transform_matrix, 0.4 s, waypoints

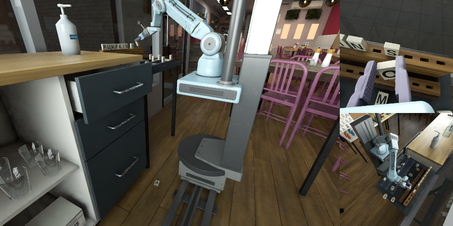R 750 -261 976, 86 15 -48, 29 -93 22, 31. Base. Camera -127 988 982, 37 -83 -42, -91 -42 3
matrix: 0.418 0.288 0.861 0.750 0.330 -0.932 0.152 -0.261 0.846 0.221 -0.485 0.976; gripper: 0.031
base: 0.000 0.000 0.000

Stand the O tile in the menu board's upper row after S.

matrix: 0.229 0.015 0.973 0.784 0.026 -1.000 0.010 -0.299 0.973 0.023 -0.229 0.995; gripper: 0.021
